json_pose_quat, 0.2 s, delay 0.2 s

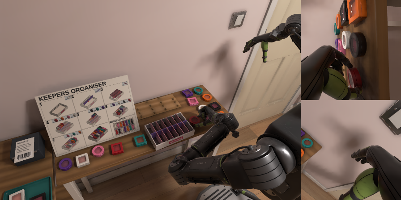R 450 -333 1077, 0 0 -100, 100 0 0, 96, tips 15 -12 123, 21 106 124, 4 106 125, -13 107 122, -28 104 102. L 428 24 805, 55 45 -71, -63 78 1, 30, tips 15 -15 124, 15 -75 125, 7 -44 65, -10 -41 58, -21 -40 53. Base. Camera -24 613 1621, 61 -39 -69, -54 -84 -1
{"right": {"position": [0.450, -0.333, 1.077], "rotation": [0.001, -0.707, -0.707, 0.000], "gripper": 0.096, "thumb": [0.015, -0.012, 0.123], "index": [0.021, 0.106, 0.124], "middle": [0.004, 0.106, 0.125], "ring": [-0.013, 0.107, 0.122], "little": [-0.028, 0.104, 0.102]}, "left": {"position": [0.428, 0.024, 0.805], "rotation": [0.358, -0.306, 0.873, 0.130], "gripper": 0.030, "thumb": [0.015, -0.015, 0.124], "index": [0.015, -0.075, 0.125], "middle": [0.007, -0.044, 0.065], "ring": [-0.010, -0.041, 0.058], "little": [-0.021, -0.040, 0.053]}, "base": [0.000, 0.000, 0.000]}

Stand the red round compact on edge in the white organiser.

{"right": {"rotation": [0.000, -0.707, -0.707, 0.000]}, "left": {"position": [0.435, 0.041, 0.852], "rotation": [0.292, -0.359, 0.882, 0.096], "gripper": 0.015, "thumb": [0.016, -0.027, 0.123], "index": [0.016, -0.064, 0.123], "middle": [0.007, -0.045, 0.063], "ring": [-0.011, -0.042, 0.056], "little": [-0.021, -0.041, 0.051]}}
